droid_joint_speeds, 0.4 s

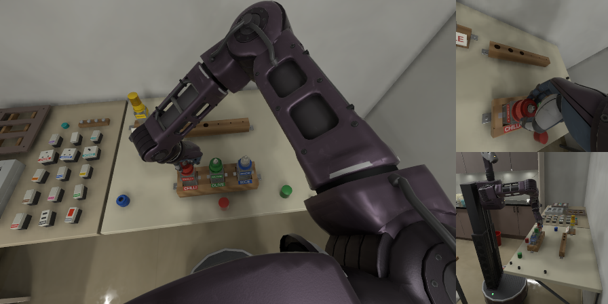R joints 99 5 -126 106 78 -77 158, 422 5 143, -12 17 -98, 56 -80 -21, 29, tips 13 18 104, 20 61 105, 5 59 105, -8 36 47, -18 35 42. Torso joints 768. Base. Head -19 58. Camera 117 -24 655, 51 -17 -84, -32 -95 0

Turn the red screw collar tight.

[0.06, 0.03, -0.08, 0.13, -0.22, 0.15, -0.31, 0.62, -0.008, -0.042, 0.007, 0.003, 0.026, 0.004, 0.000, 0.018, 0.004, 0.000, 0.000, 0.000, 0.000, 0.000, 0.000, 0.002, 0.000, 0.000, 0.000, 0.00, 0.00]
